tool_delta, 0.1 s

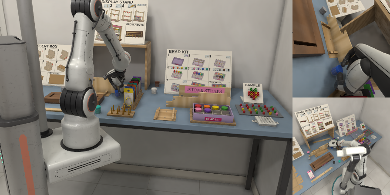R -163 505 1526, 21 93 30, -56 -14 82, 12, tips 24 42 154, 25 90 156, 9 61 99, -14 57 89, -30 56 80. Base. Camera 543, 0 34 94, 100 -1 0

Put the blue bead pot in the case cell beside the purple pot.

R490502472500500500488t500503499i501497499m500500496r500500496l501501498 B500500500
